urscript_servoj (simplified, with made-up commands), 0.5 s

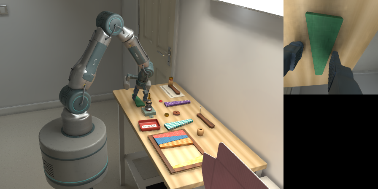R joints 7 26 120 39 43 -93, 487 50 33, 1 43 -90, -82 52 23, 55. Torso joints 137. Base. Camera -595 -1108 844, 63 64 -45, 72 -70 1
servoj([0.1240, 0.4571, 2.1013, 0.6827, 0.7468, -1.6304])
rq_move(98)
set_torso([0.137])
set_base([0.000, 0.000, 0.0000])

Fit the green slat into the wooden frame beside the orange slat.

servoj([0.1237, 0.4645, 2.1026, 0.6881, 0.7405, -1.6380])
rq_move(155)
set_base([0.000, 0.000, -0.0001])
